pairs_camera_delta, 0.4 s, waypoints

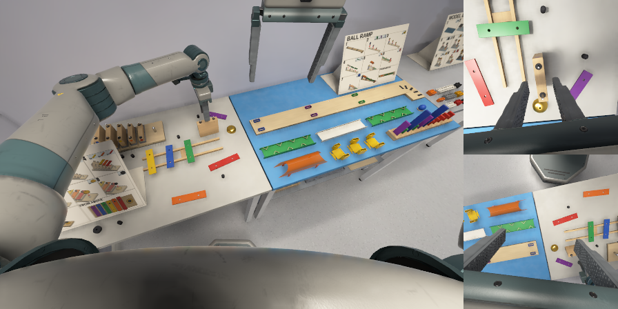R 118 -186 431, 0 52 85, -100 -2 1, 128. L -120 -182 835, 0 52 85, -36 -80 49, 44. Base. Head 1 58. Camera 1539, 0 -52 -85

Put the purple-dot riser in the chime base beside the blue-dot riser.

R: position x=+0 y=+0 z=+0 | L: position x=+3 y=+22 z=+37 rotation rx=+0.1 ry=+0.3 rz=+1.1 | base forward=+0 left=+0 turn_left=+0.0
